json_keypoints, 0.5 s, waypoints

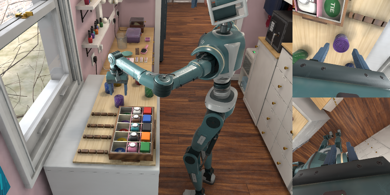R 290 -250 425, 1 0 -100, -1 -100 0, 30. L 448 451 99, 0 0 -100, 91 42 0, 68. Base. Camera -217 1388 843, 39 -73 -56, -89 -47 0
{"right": {"points": [289.6, -251.0, 545.1, 290.6, -225.2, 425.2, 290.1, -275.7, 425.0]}, "left": {"points": [448.1, 451.2, 219.1, 488.3, 469.4, 99.1, 408.3, 431.9, 99.1]}, "base": [0.0, 0.0, 0.000]}

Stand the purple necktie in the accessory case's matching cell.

{"right": {"points": [288.6, -250.8, 545.6, 289.6, -225.0, 425.8, 289.1, -275.4, 425.5]}, "left": {"points": [448.0, 452.3, 190.2, 487.9, 470.0, 70.1, 407.8, 432.5, 70.4]}, "base": [-0.2, 0.2, 0.000]}
